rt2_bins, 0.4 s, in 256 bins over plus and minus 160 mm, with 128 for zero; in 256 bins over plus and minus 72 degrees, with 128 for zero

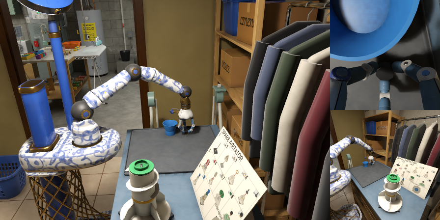R 613 204 31, 1 0 -100, 80 60 1, 25, tips 0 -21 146, 18 11 146, -17 10 147. Base. Camera 457 -1264 803, 2 92 -39, 100 -4 -4

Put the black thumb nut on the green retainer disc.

0 127 125 142 128 128 128 237 128 128 128 128 128 128 128 128 128 128 128 128
